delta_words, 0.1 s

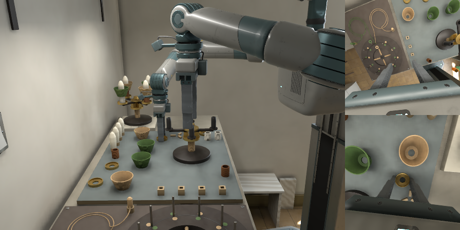R -66 534 1296, 0 100 0, 9 0 100, 51. L 39 270 774, 0 100 0, 20 0 98, 70. Base. Camera 564, -1 31 95, 100 3 0

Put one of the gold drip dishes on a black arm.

R up 12 away 1 tipaway 0 close 10 L right 0 B500500500
